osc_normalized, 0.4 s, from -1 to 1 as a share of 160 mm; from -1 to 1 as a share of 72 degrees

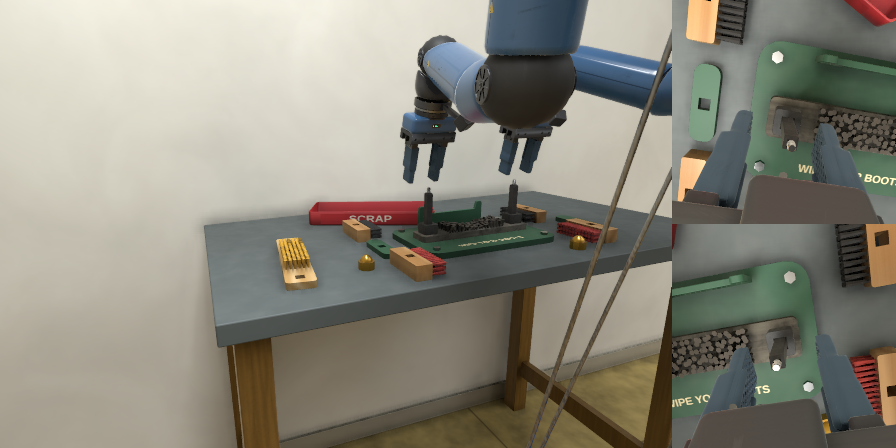R 481 -117 968, 26 -1 -97, -1 -100 0, 46. L 486 116 968, 26 0 -97, -1 -100 0, 46. Base. Camera -257 553 1083, 92 -31 -25, -33 -94 -3

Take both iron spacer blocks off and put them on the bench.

[-0.037, 0.056, -0.476, 0.002, -0.065, -0.002, 0.01, -0.064, -0.055, -0.477, 0.004, -0.061, 0.002, 0.01, 0.000, 0.000, 0.000]
